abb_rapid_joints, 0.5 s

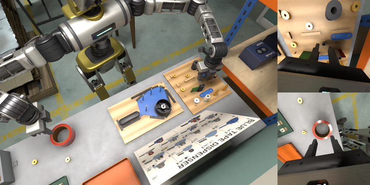R joints 113 103 -97 129 -84 104 -46, 264 -406 1005, 0 0 -100, -96 29 0, 44. L joints 78 59 -82 91 84 -88 5, 470 333 905, 0 0 -100, 45 89 -1, 30. Torso joints 405. Base. Camera 653 -209 1659, -38 26 -89, 61 79 -3
T_ROB_R: MoveAbsJ [112.5,102.7,-97.2,129.4,-84.4,104.5,-45.6], vmax, fine, tool0;
T_ROB_R: g_MoveTo 44.1;
T_ROB_L: MoveAbsJ [78.1,59.4,-82.2,91.3,84.2,-87.6,4.7], vmax, fine, tool0;
T_ROB_L: g_MoveTo 30.0;
Set_torso [405.5];
Set_base [0.0,0.0,0.0];

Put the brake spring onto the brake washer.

T_ROB_L: MoveAbsJ [74.6,58.5,-83.0,89.9,82.2,-83.7,4.4], vmax, fine, tool0;
